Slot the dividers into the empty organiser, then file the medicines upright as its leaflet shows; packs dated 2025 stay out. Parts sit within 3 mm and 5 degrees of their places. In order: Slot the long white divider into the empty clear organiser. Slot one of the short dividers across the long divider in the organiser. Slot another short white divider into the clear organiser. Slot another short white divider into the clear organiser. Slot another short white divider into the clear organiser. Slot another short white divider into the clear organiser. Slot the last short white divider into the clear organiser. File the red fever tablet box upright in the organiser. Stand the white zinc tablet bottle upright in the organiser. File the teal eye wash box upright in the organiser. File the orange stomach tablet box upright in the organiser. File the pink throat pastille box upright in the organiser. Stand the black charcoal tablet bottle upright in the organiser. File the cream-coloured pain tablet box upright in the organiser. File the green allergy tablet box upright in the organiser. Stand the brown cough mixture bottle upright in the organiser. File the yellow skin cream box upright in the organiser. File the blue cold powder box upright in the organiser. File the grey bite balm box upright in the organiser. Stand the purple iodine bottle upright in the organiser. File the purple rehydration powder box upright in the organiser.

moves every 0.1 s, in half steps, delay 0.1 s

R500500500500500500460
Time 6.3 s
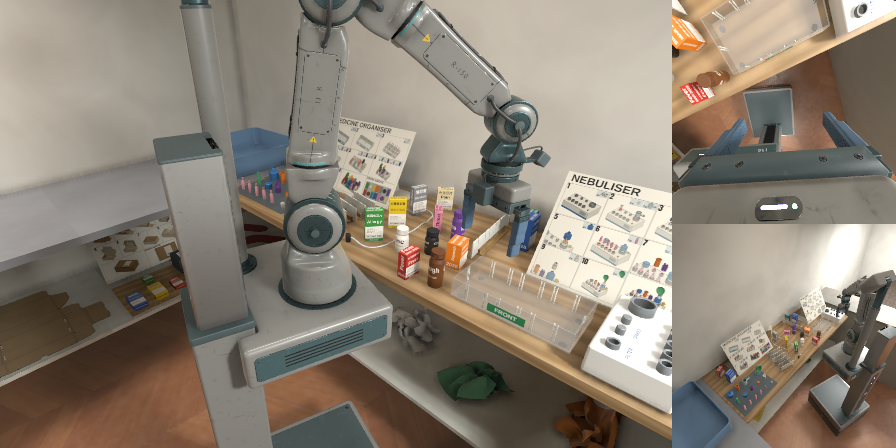C527 R571598419500600500542500409110e498490423

R503502508500500500460
R508506519500498500460
R521512542500496500460
R532518567500492500460
R540522584500490500485
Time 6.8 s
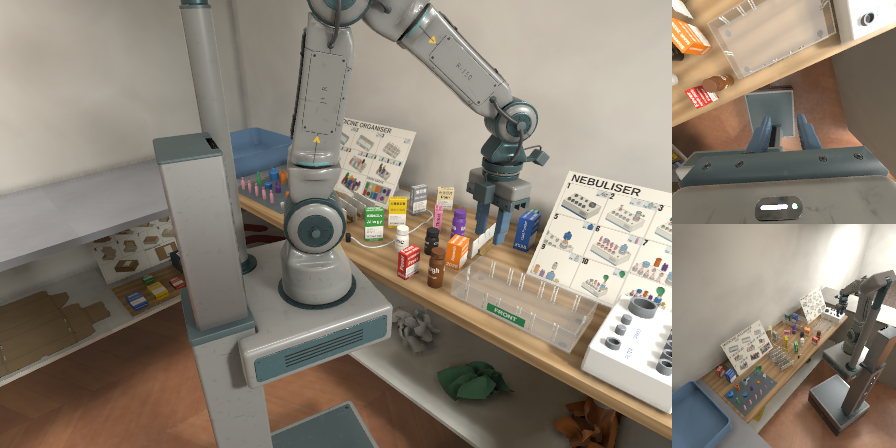C527 R574600426499600500544500410026e501491424

R543524592500490500500
R543526594500490500500
R543526594500490498500
R543526596502490498500
R543524594502490500500
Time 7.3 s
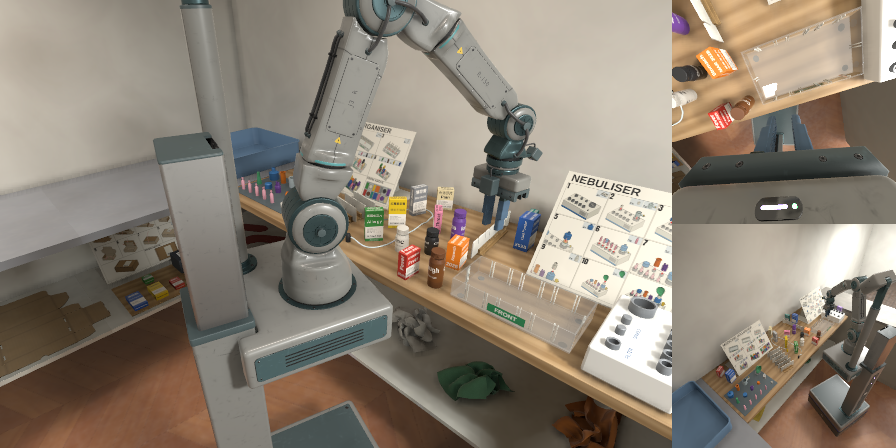C527 R586607451500600499552500415022e517495431

R543524594502490500500
R545526593500490498500
R543526594500490498500
R543526594502492500500
R543526594502492500500
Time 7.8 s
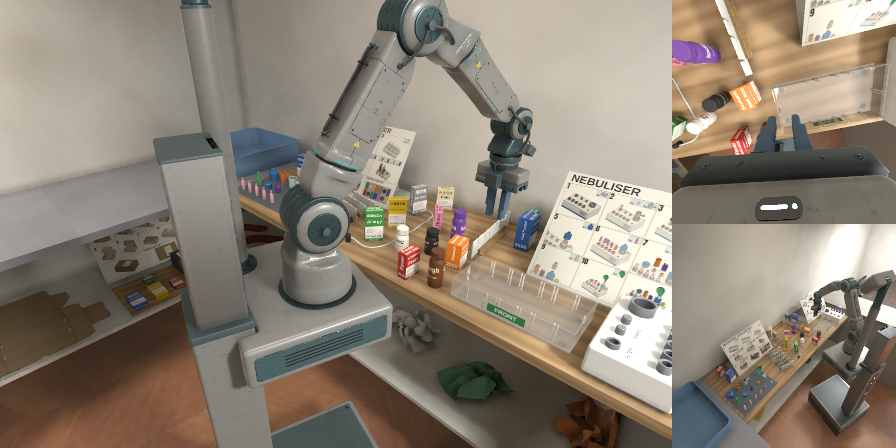C527 R597614477500600500560500420022e532503442

R543526594500490500500
R543526594500488498500
R545524593502490498500
R543526594502490500500
R543528594500490500500
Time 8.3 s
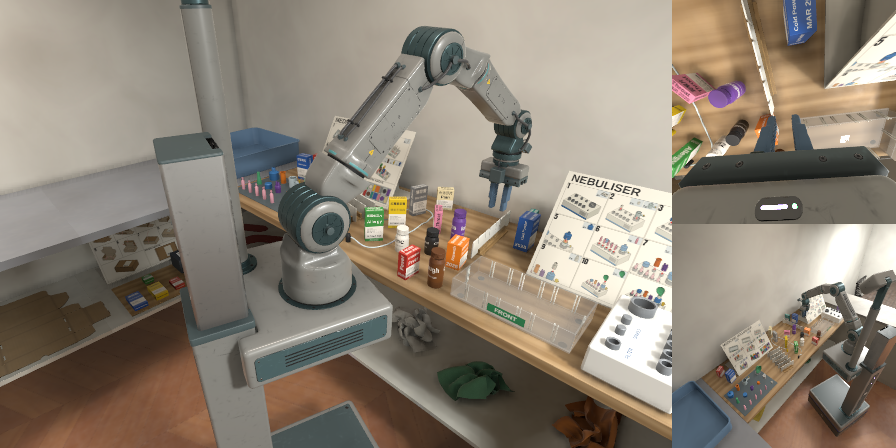C527 R609621502500600500567500426022e545517456

R543530592500490498500
R542534588502490498500
R535542573502492500500
R524552550500494500500
R511548529
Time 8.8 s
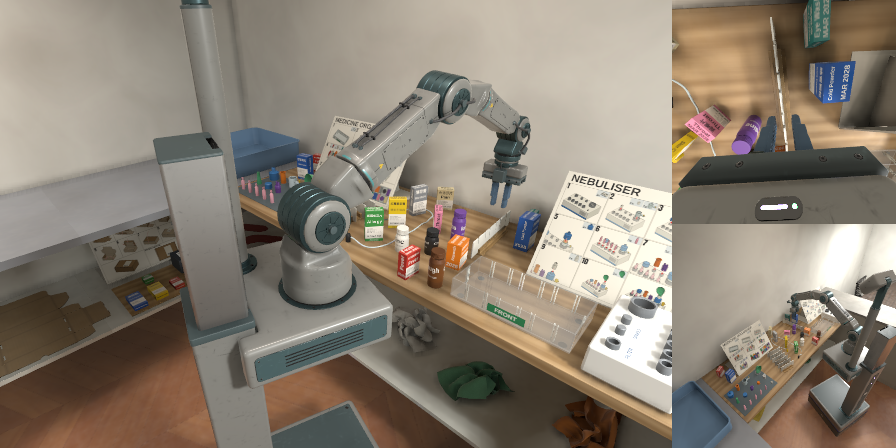C527 R620631525499600500573500432022e556539471

R505534509502498498500
R502518500
R500510498
R500508500
hold
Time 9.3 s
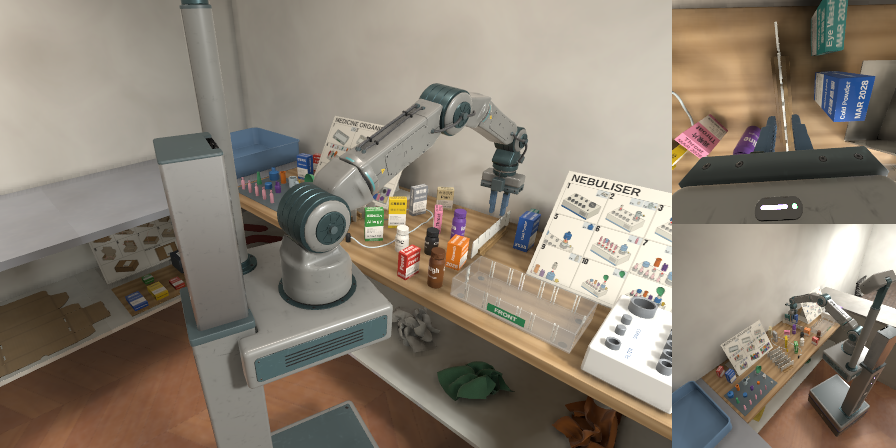C527 R621638527500600500574500433022e558546474

hold
hold
R500500500
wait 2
R500502500
R498514500
R498530498
R498550498
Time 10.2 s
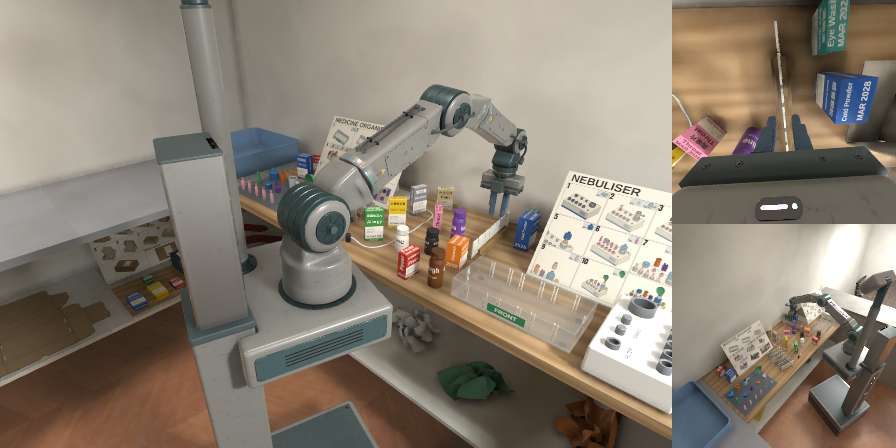C527 R621639527500600500574500433022e558547474

R500562498
R500556500
R500536500500502500500
R498516500
R500506500
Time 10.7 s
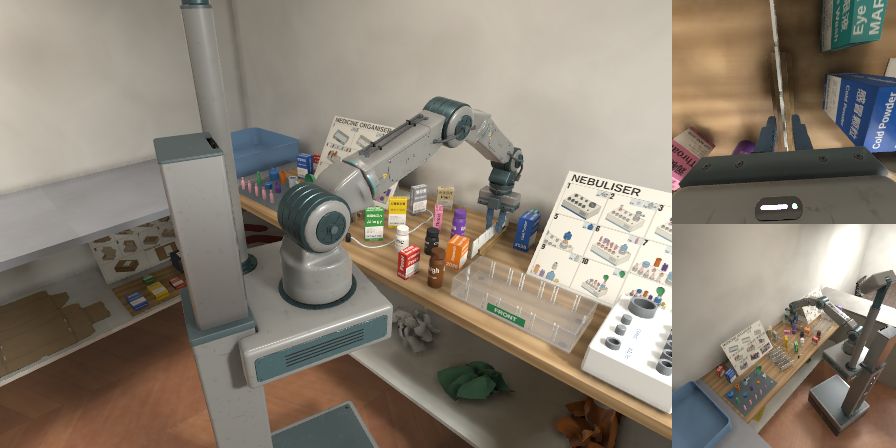C527 R620653527500600500574500432022e560554476

hold
hold
R500500500500500500478
hold
hold
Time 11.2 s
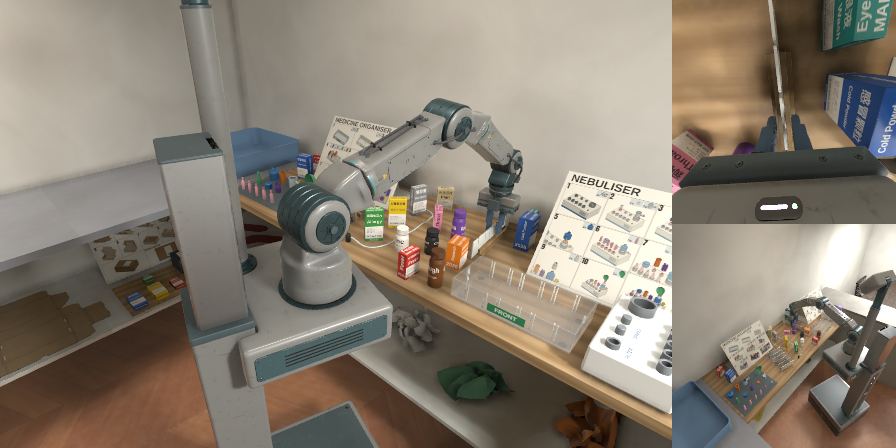C527 R620653527500600500574500432007e560555476

hold
R500498500
R500486500
R500470498500498500500
R497448494500492500500
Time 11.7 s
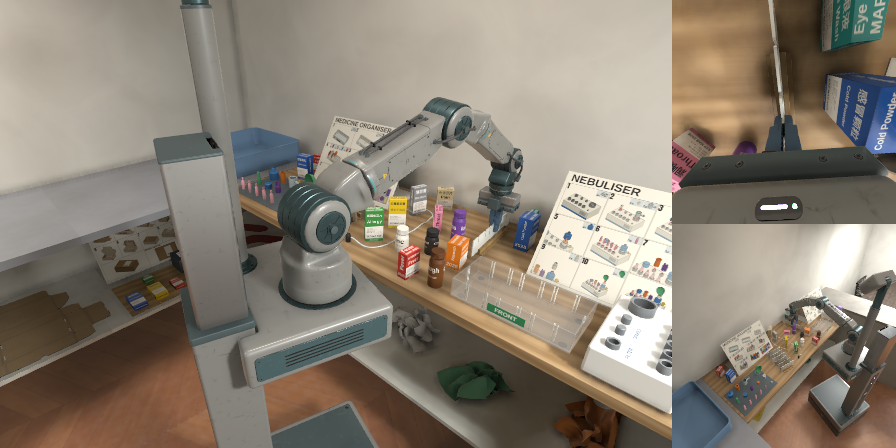C527 R620651527500600500574500432002e560554476

R497434488500484500500
R495436472500474500500
R493450453500466500500
R491464437500464500500
R488476431498464500500
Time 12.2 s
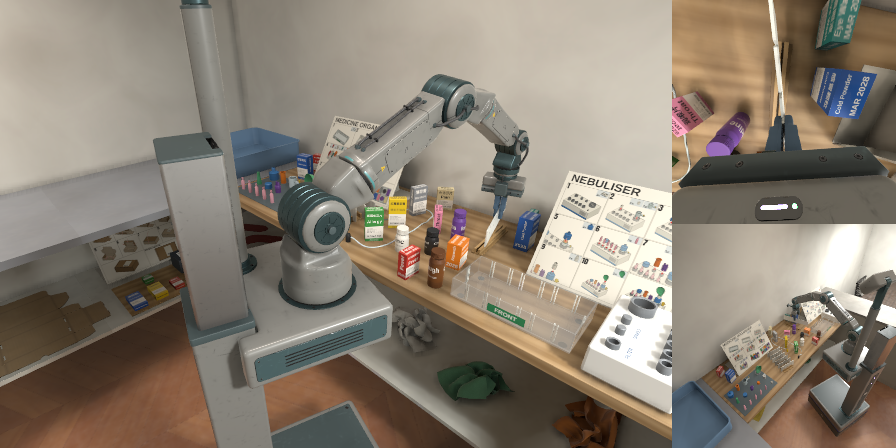C527 R619637519500600500587500451002e558541470

R486486427498464502500
R486492427500464502500
R487496425500464500500
R488498427500464500500
R488498427498464500500
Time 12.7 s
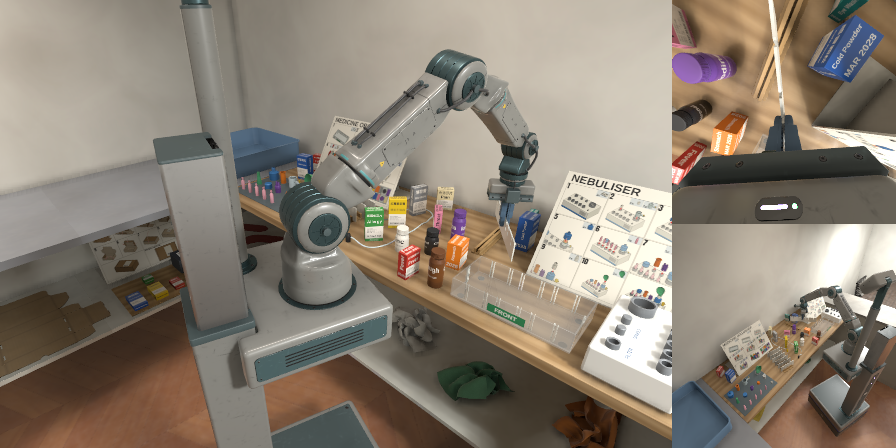C527 R615634499500600500599500483002e557528456

R487498425498464500500
R487498425500464500500
R486498427500464502500
R487498425500464502500
R488498427500466500500
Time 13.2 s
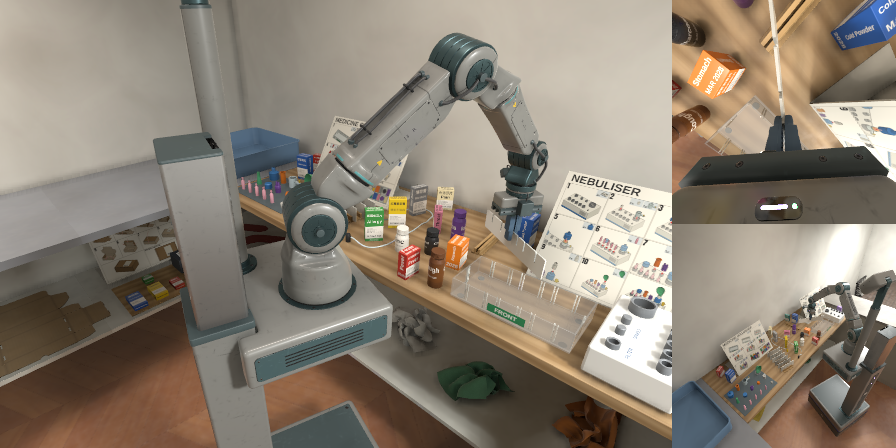C527 R612634479500600500598500517002e555521441

R487498425500466500500
R485498425498464500500
R486500427498464500500
R486504427500464500500
R488510427500464500500
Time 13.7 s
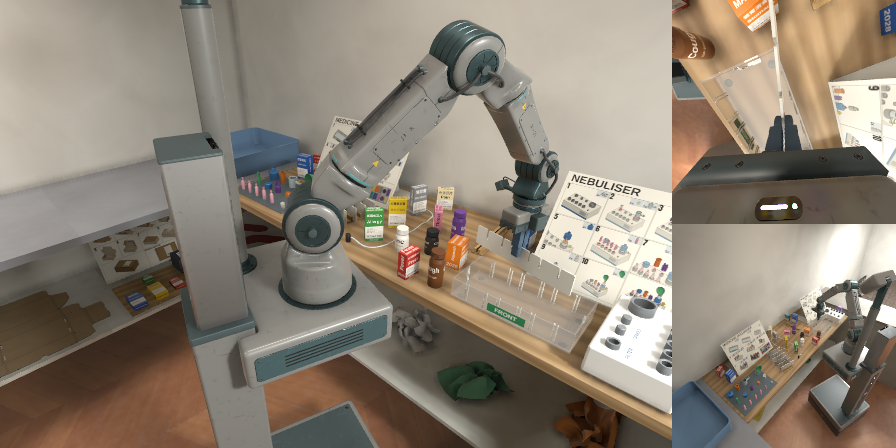C527 R608634459500600500587500549002e553516428

R488514431500466500500
R491516453500474500500
R495516474500482500500
R499512490498490500500
R500508496
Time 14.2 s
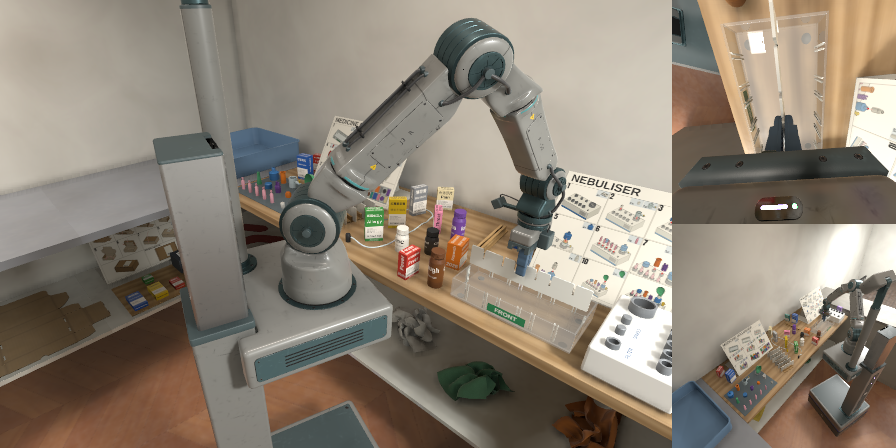C527 R606637446500600500572500569002e552515417

R500504500
R500502500
hold
hold
R500500500
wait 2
R498508502502500500500
R498516502
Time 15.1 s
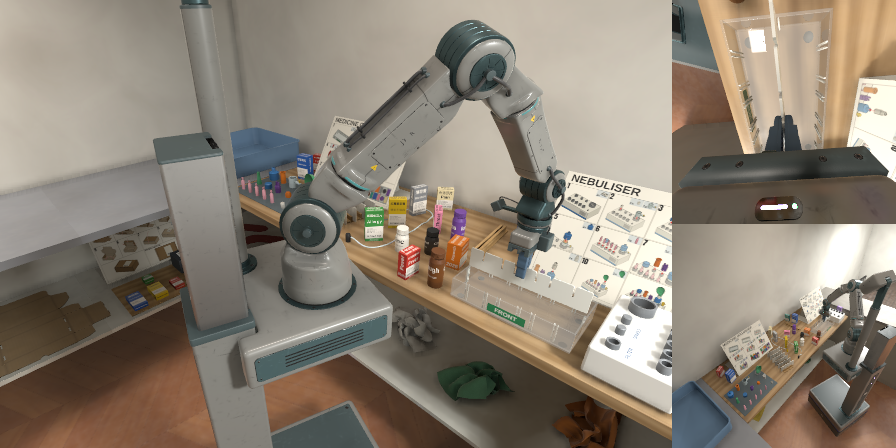C527 R606638446500600500572500569002e553516418

R498520502
R500520502
R500526500
R500534500
R500542500
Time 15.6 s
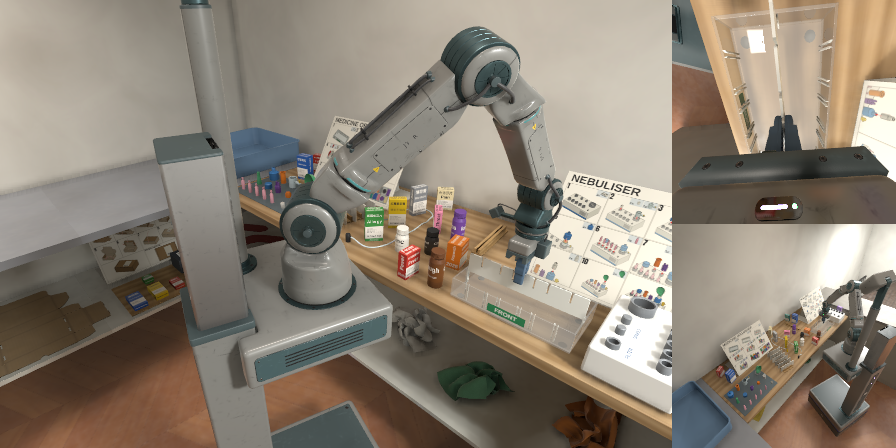C527 R606644446500600500572500569002e556519418

R500542500
R500532500
R500518500
R498510500
R500506500500500500500
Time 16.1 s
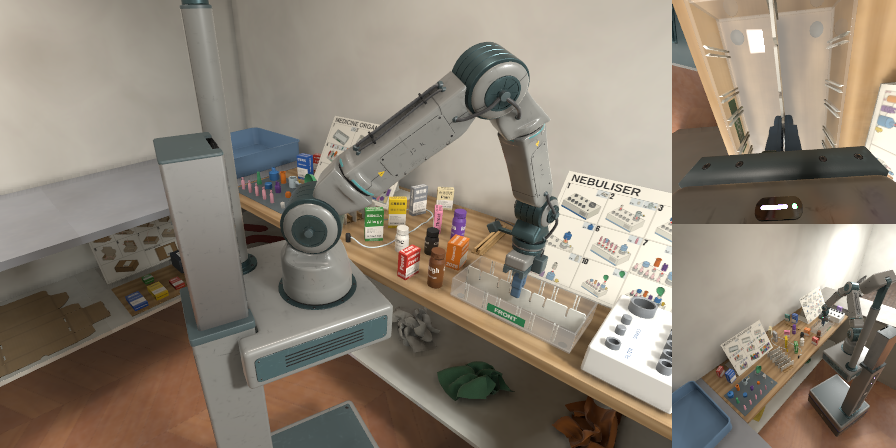C527 R606653446500600501572500569002e560524419

hold
hold
R500506500500500500512
hold
hold
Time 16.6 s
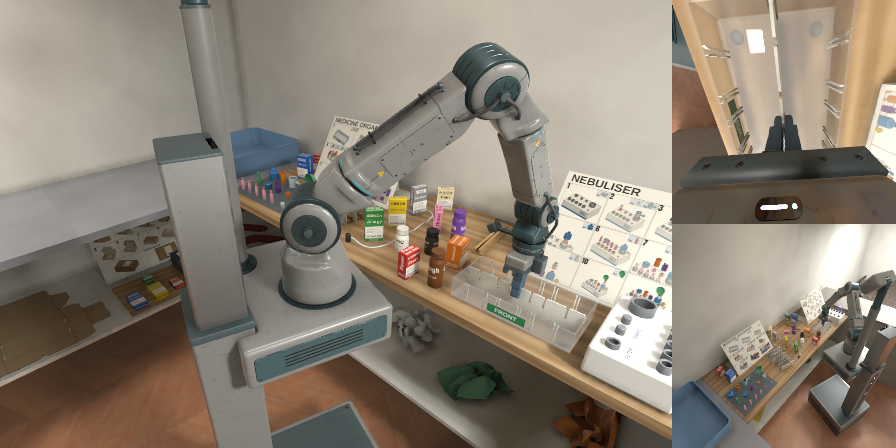C527 R606653446500600500572500569004e560524419

hold
R498490500
R500476500
R498458502
R493442505
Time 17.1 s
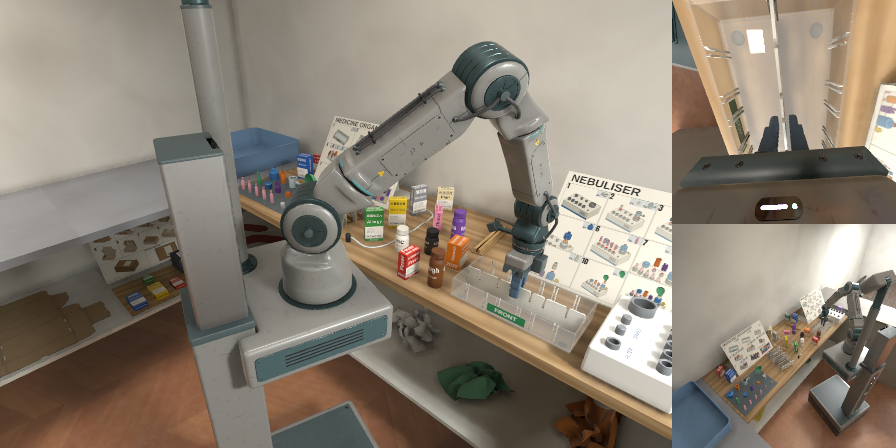C527 R606652446500600500572500569014e560523419

R476438519500502502500
R452448542500504502500
R435460562500504500500
R423470569500504500500
R420474572500504500508
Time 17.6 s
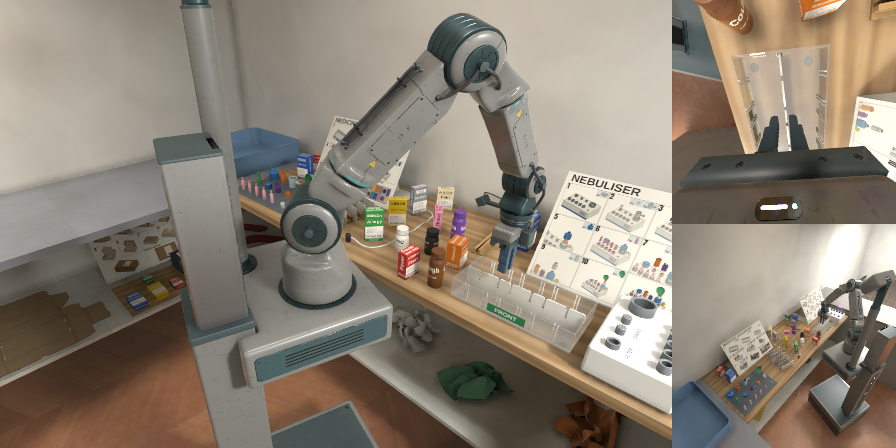C527 R597638455500600500573500568014e549512422

R420478572500504500500
R418478572500504502500
R418478572500504502500
R420478572500504500500
R420480574500504500500
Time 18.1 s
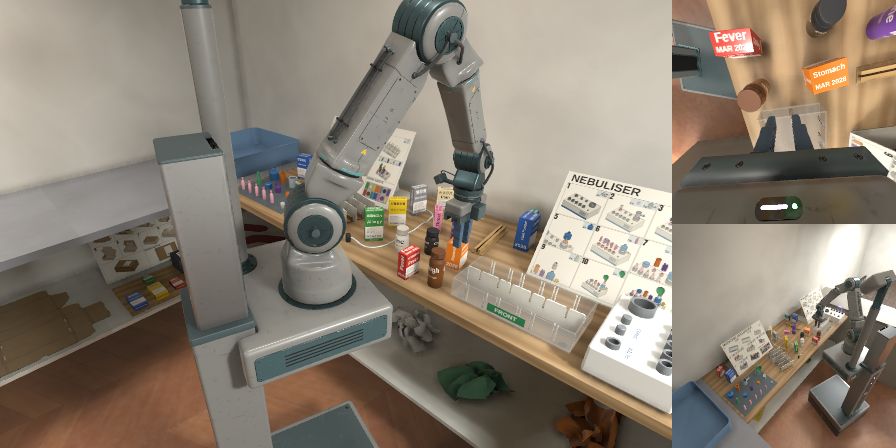C527 R574631474500600500576500565022e536504433

R420480574500504502500
R418480572500504502500
R418482572500504500500
R418488572500504500500
R418492574500504502500
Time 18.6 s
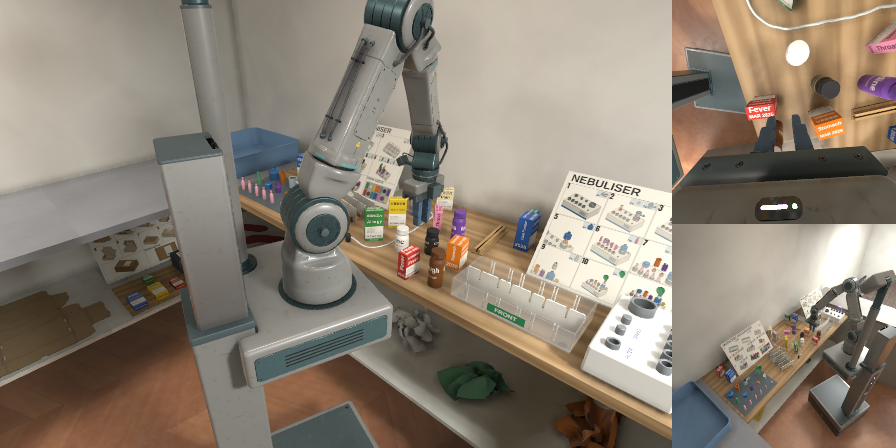C527 R552626493500600500579500562022e525500443

R418496574502504502500
R418500574502504500500
R418504572500504500500
R418508572
R418510574500504502500
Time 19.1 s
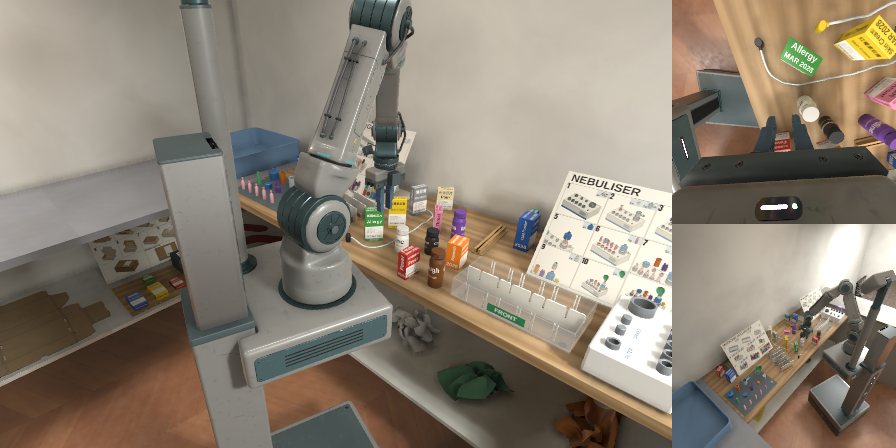C527 R530625513500600500581500559022e519501455

R418510574
R418510572502504500500
R418512572502504500500
R418512572500504500500
R418512574500504500500
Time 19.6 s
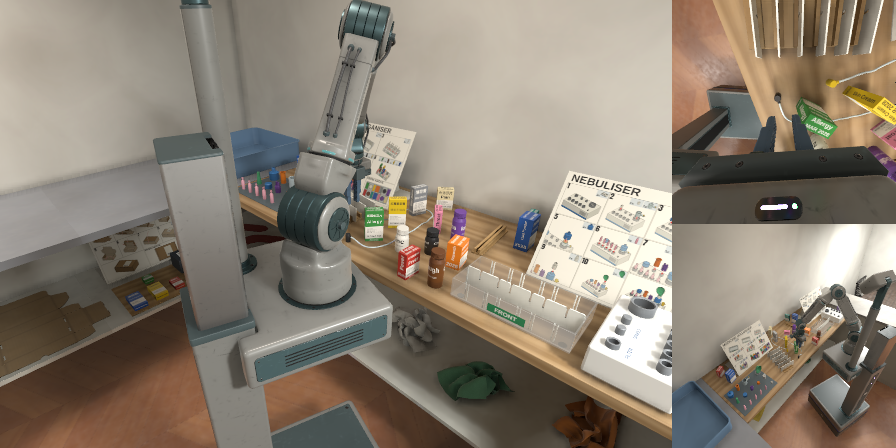C527 R507628533500600500583500556022e514507471

R418514574500504500500
R421518569500504502500
R425524565502504502500
R441526551502504500500
R465522530
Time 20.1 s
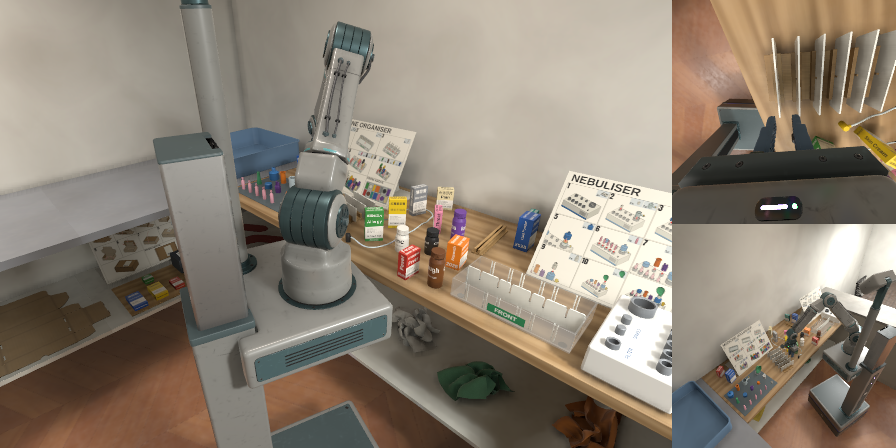C527 R485633552500600500585500552022e505517488

R485516514
R496510502
R500506500
R500504500
hold
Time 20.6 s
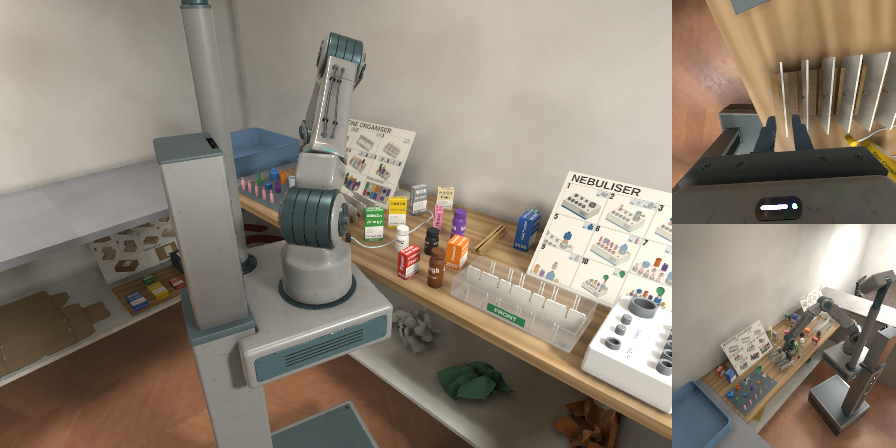C527 R480637556500600500586500551022e502521493

hold
hold
hold
R505514493
R509530489
R509552489
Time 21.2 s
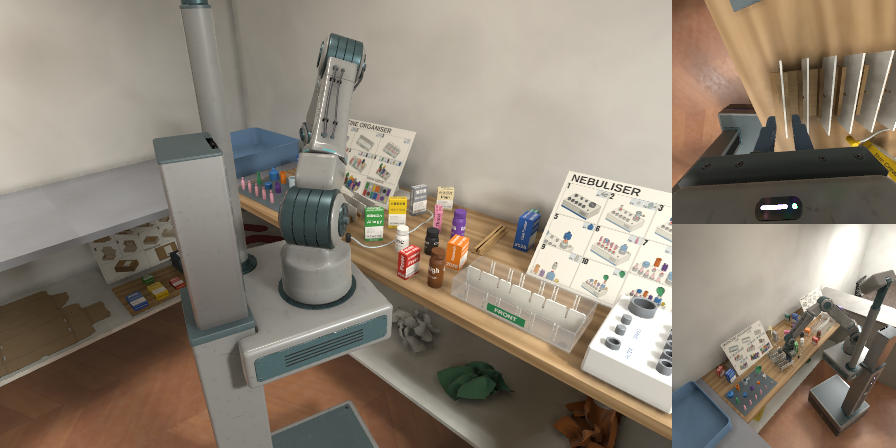C527 R481639556500600500586500552022e502522493

R507566491
R504556496
R502536498500502500500
R500516498
R500508500
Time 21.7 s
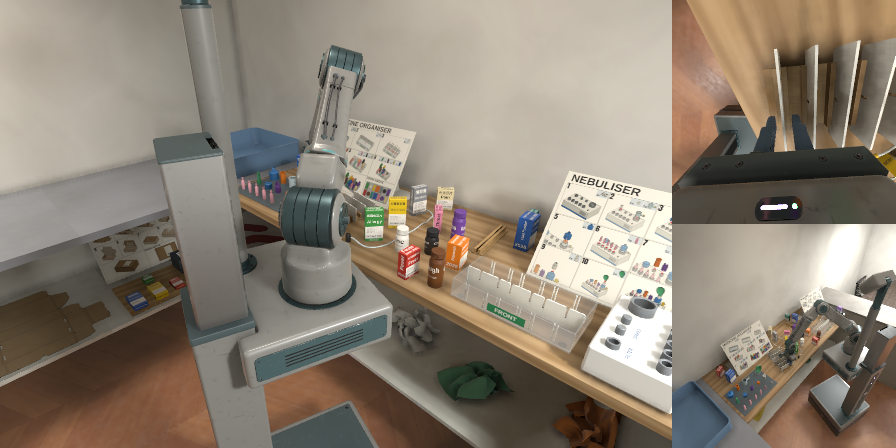C527 R482652554500600500586500551022e502528498

hold
hold
R500498500500500500478
hold
hold
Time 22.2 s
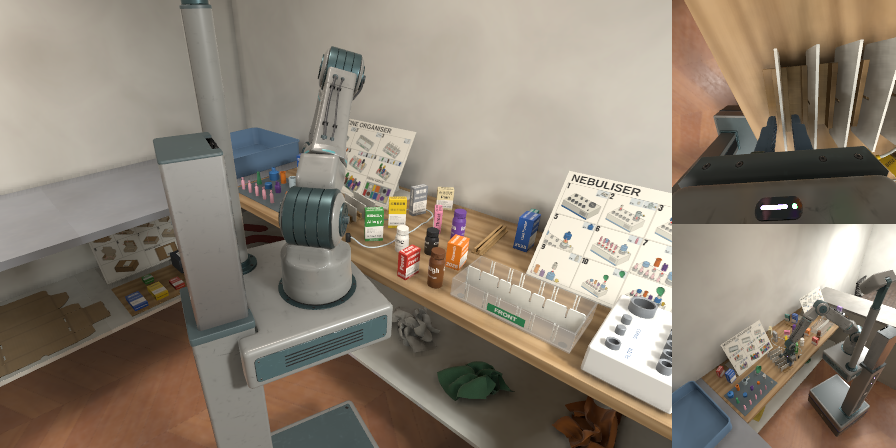C527 R482653554500600500586500551005e502529499

hold
R500496498
R500486498
R502470498
R506452495500502500500
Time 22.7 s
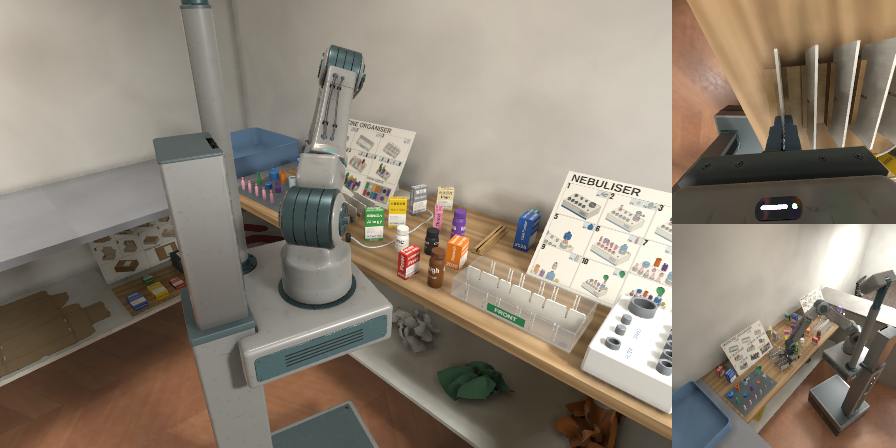C527 R482651554500600500586500551002e502528498

R515440486500506500500
R534440466500512500500
R556446445500518500500
R567454434500520502500
R571460431498520500500
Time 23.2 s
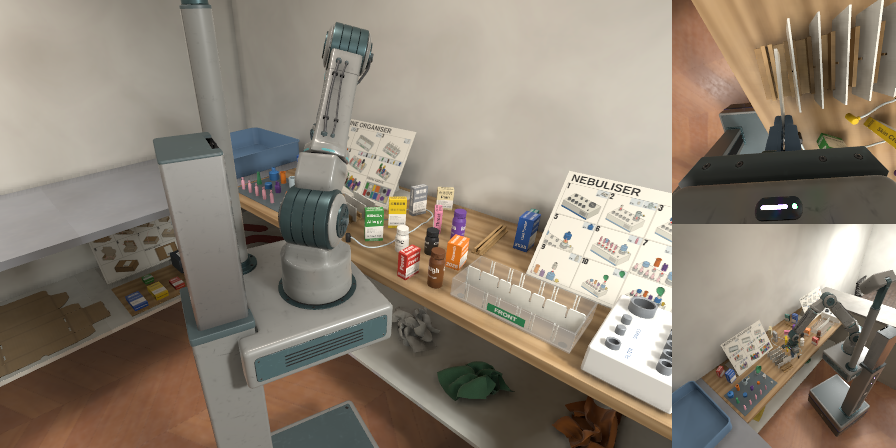C527 R491636546500600501591500541002e505516487

R572466429498520500500
R574468429500520500500
R574466429500520500500
R574466429498520500500
R574466429498520500500
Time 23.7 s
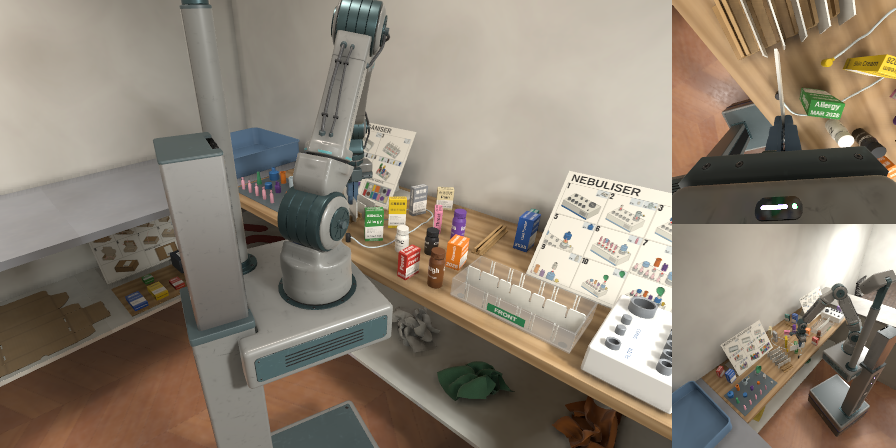C527 R511626527500600501597500523002e511504468

R574466429500520500500
R574466429500520498500
R572466429498520498500
R572468429498520500500
R574470429500520500500
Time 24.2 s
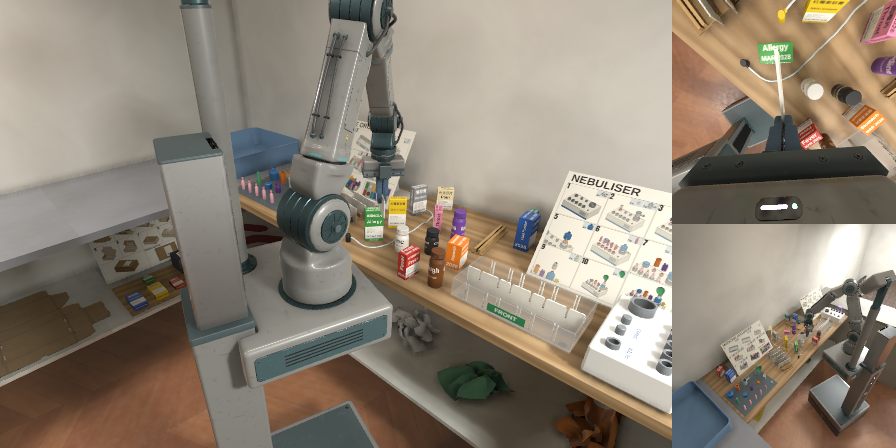C527 R531617507500600500600500505002e511497450

R576472429500520500500
R576476427498520500500
R576486427498520500500
R578494425500520500500
R578502425500520498500
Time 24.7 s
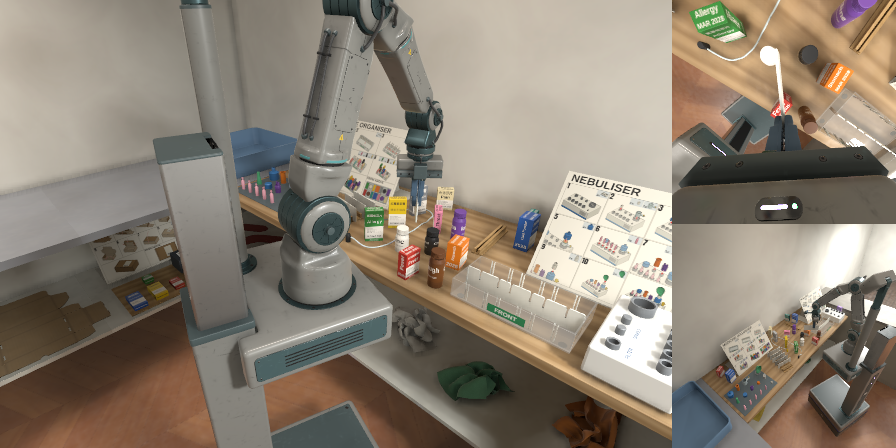C527 R552611488499600500599501486002e509494439

R578508427500520498500
R576516427498520500500
R576522427498520500500
R576524427500520498500
R574524427500520498500
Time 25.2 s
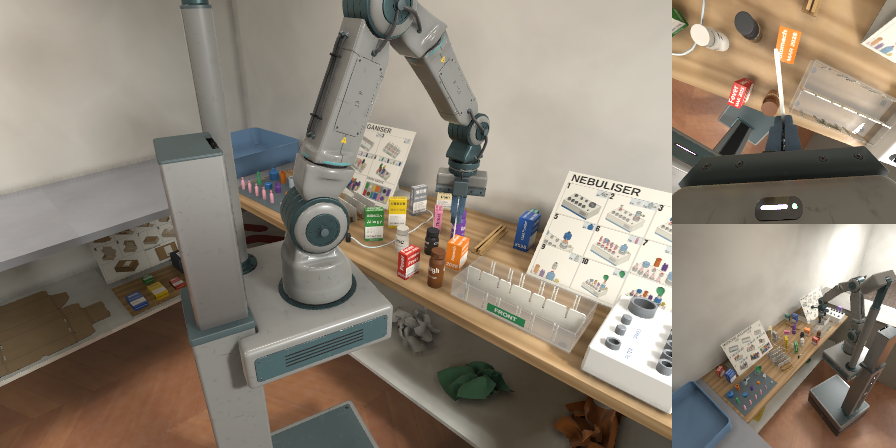C527 R573615468499600500594501467002e517495436

R574526427500520500500
R576526429500520500500
R576526429500520498500
R574524427500520498500
R574524427500520500500
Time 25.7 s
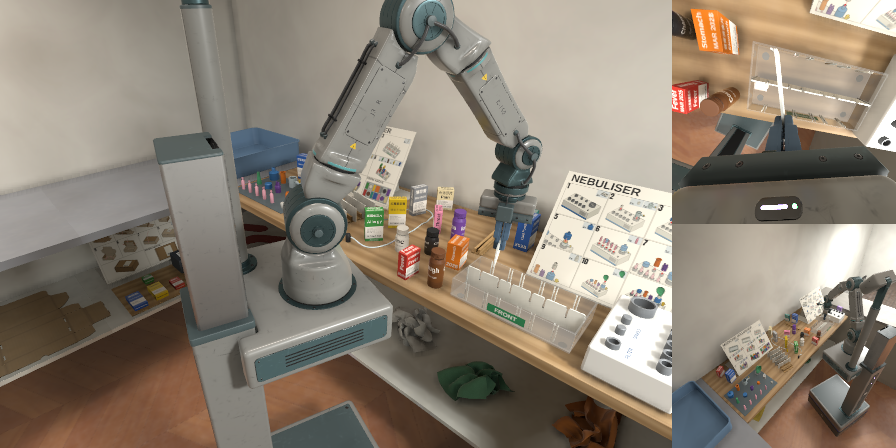C527 R594622448500600500587500450002e532501432

R574526427500520500500
R574528429500520498500
R572528429498522498500
R569534434498520500500
R560538443500518500500
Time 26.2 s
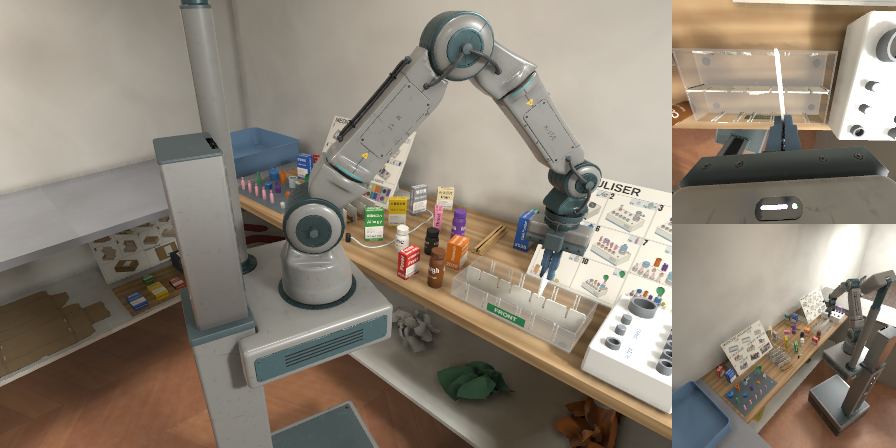C527 R614630429499600500575500434002e547511426

R540532461500512498500
R520522480500508498500
R507512495
R502508500
hold
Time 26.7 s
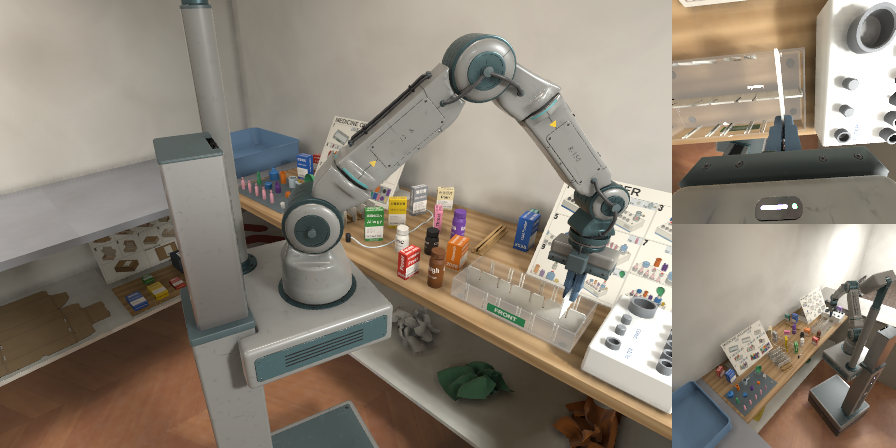C527 R622636422500600500569500428002e556519423

R498502500
hold
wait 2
R500508502
R502516504
R502520502
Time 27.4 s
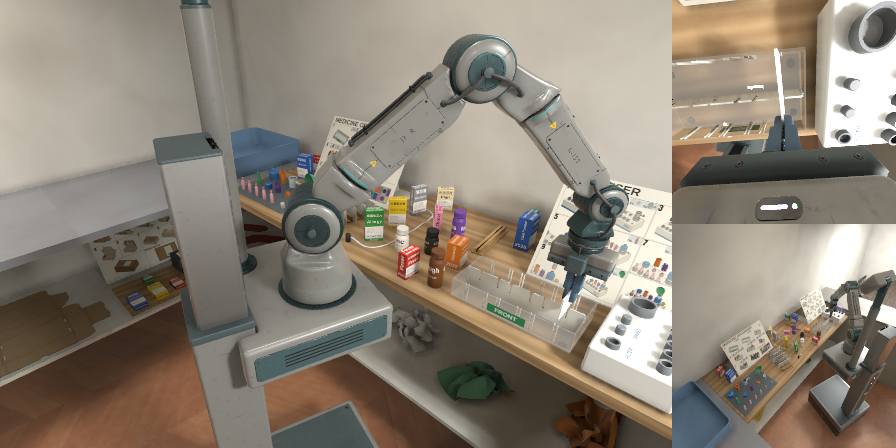C527 R621637422500600500569500428002e557519423

R502520500
R500528500
R500538500
R500542500
R500542500
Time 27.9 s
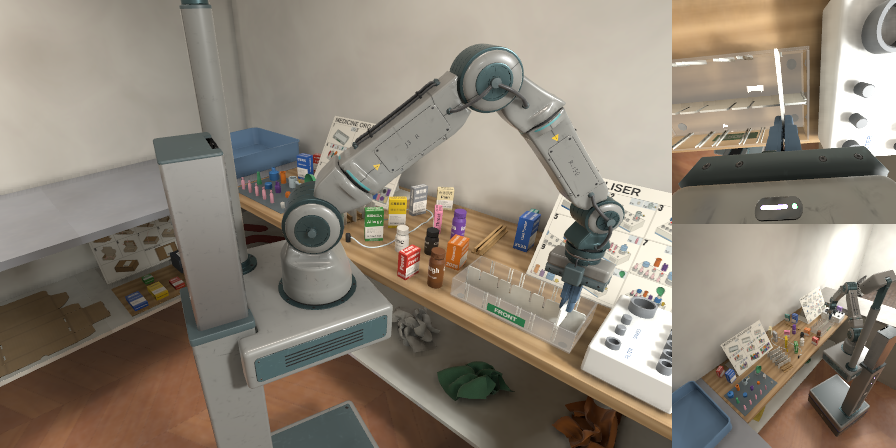C527 R622645422500600500569500428002e560524423

R500532500
R500522500
R500510500
R500504500
hold
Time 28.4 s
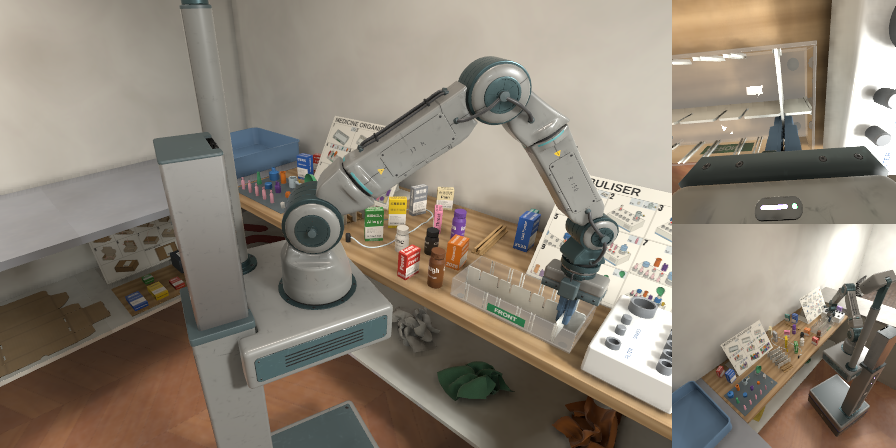C527 R622653422500600500569500428002e564528423

hold
R500502500500500500512
hold
hold
hold
R500492500
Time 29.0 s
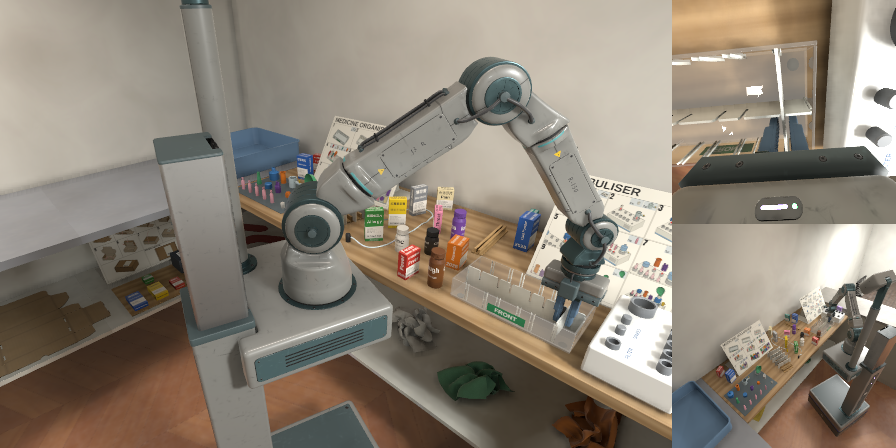C527 R622653422500600500569500428014e564528423

R500478500
R496460502500498500500
R491444509500496500500
R477442525500492500500
R455452549500484500500
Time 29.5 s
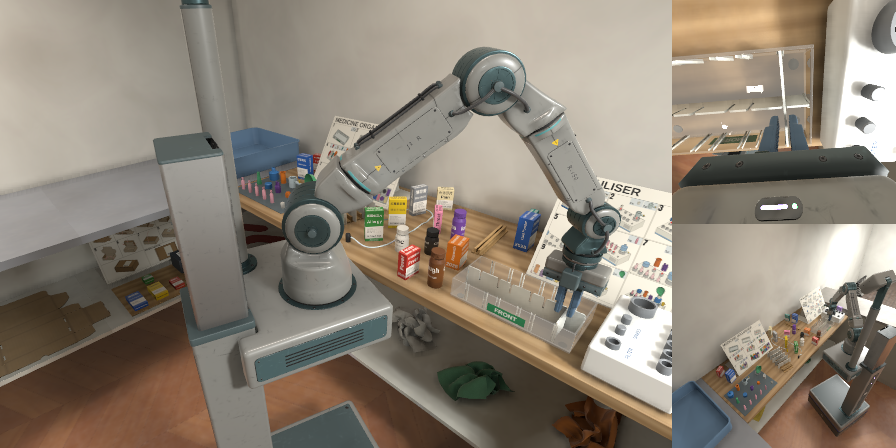C527 R621645423500600500570500429014e560523423

R437464568500480500500
R428474577500480500500
R426480577500480502508
R427482579500478502500
R425482579500478500500
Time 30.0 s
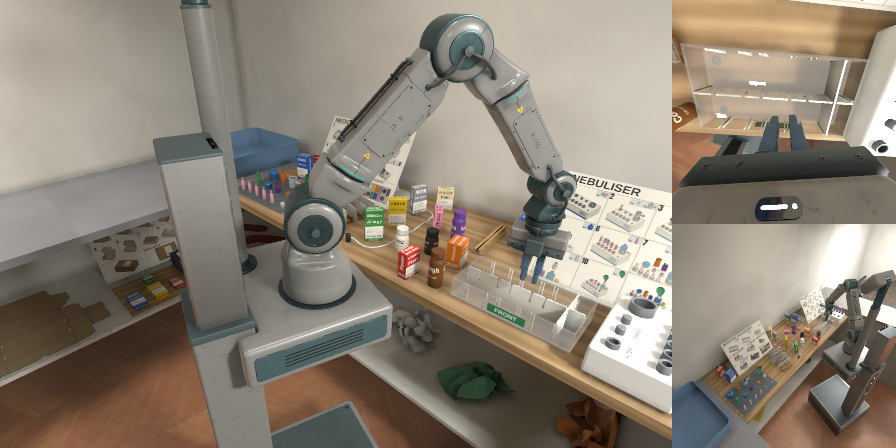C527 R605635440500600500581500442014e547511430

R425482579500478500500
R425482581500478502500
R427484581500480502500
R427484579500480500500
R425482579500478500500
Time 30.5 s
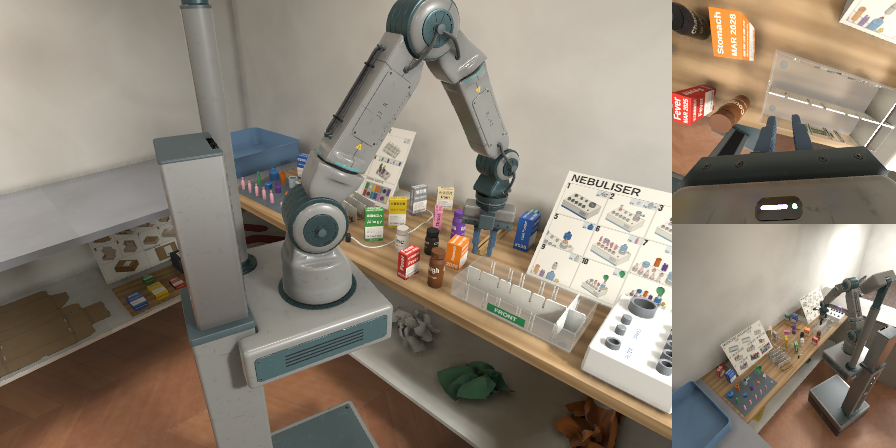C527 R584631462500600500591500460022e534503438

R425482579500478500500
R425486579500478502500
R425488579500478502500
R425490581500478500500
R425494581500480500500
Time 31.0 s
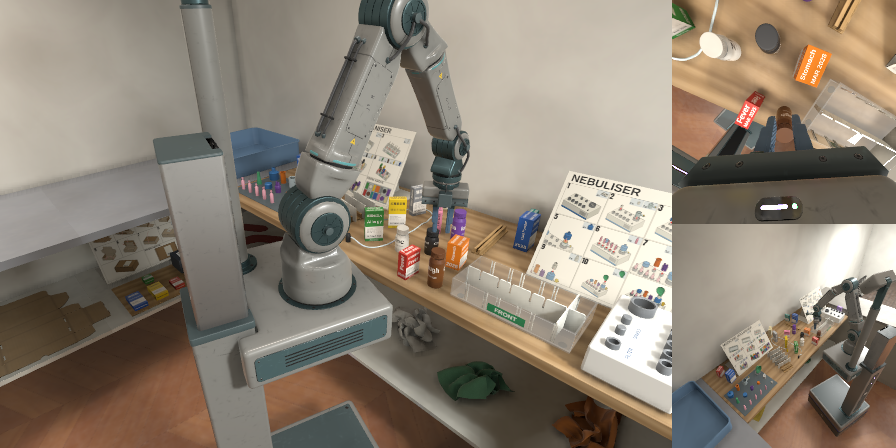C527 R564627483500600500598500479022e523500445

R425498581502480502500
R425502581502478502500
R425506579500478500500
R425508579500478500500
R425510581500480500500
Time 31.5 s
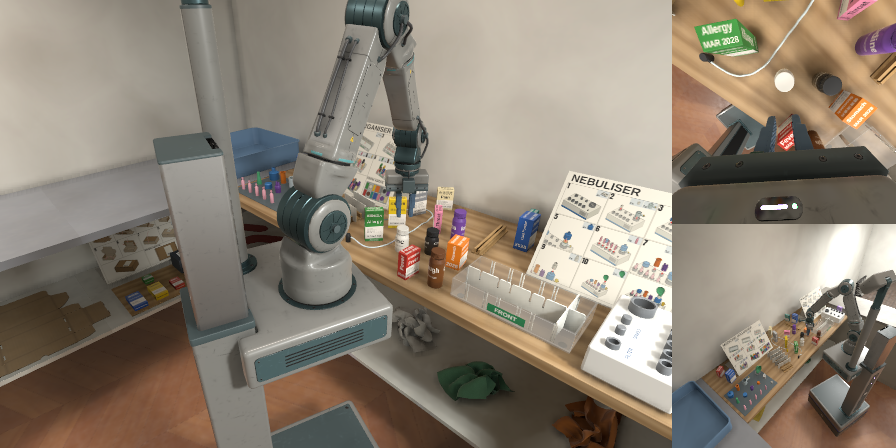C527 R543626505500600500600500500022e518500455

R425512579500480502500
R425512581502478502500
R427510579502478500500
R425510579500478500500
R425512579500478500500
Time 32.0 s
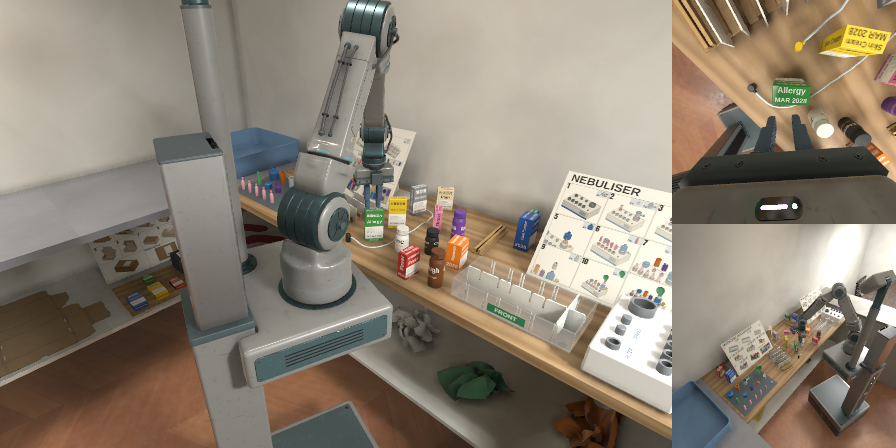C527 R523629527500600500598500520022e514505468

R425512579502478500500
R425512579502480500500
R425512579500480500500
R428518577500480500500
R432524572502480500500
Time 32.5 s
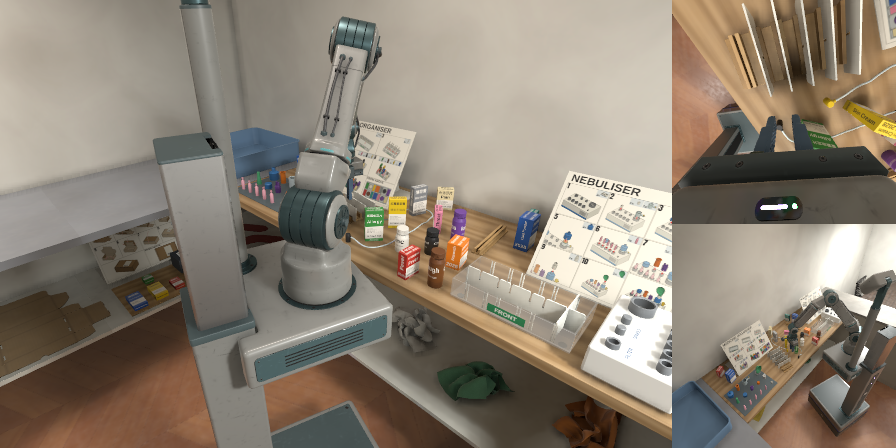C527 R502633548500600499592500539022e508515484

R446526557502482502500
R470524534500488502500
R489516513500494500500
R496510504
R498506500
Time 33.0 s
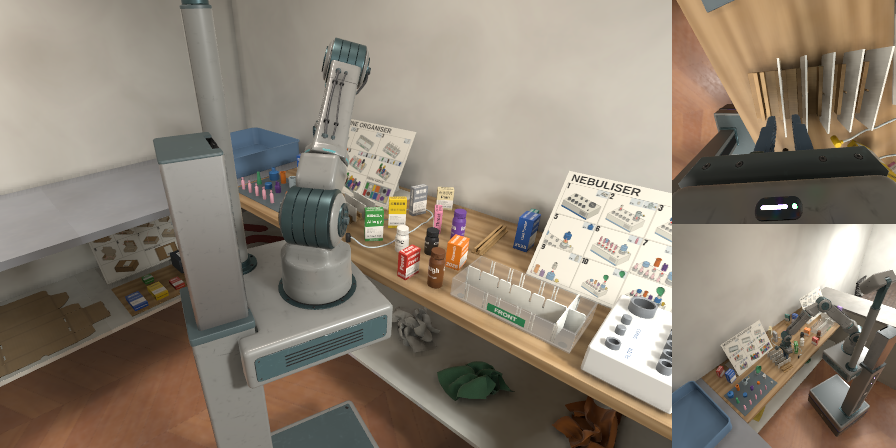C527 R490639561500600499586501551022e504524495

hold
hold
hold
hold
hold
R504512496
